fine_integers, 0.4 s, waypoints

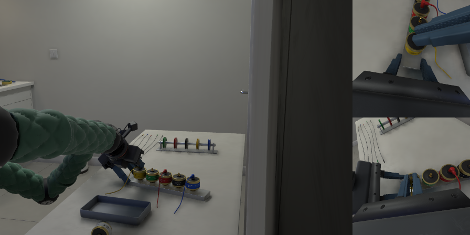R 636 447 74, 23 74 -63, 95 -30 0, 9. L 603 461 19, 69 -20 -69, -27 -96 0, 50. Camera 999 -639 491, -20 95 -22, 98 21 -1
63608,44733,7386,-19845,-14527,-9390,925,60299,46112,1943,27690,-3887,11788,4980

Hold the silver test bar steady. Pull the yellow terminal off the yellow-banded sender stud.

63637,44666,7920,-19833,-14524,-9406,4,60334,46097,1175,27700,-3883,11787,3977
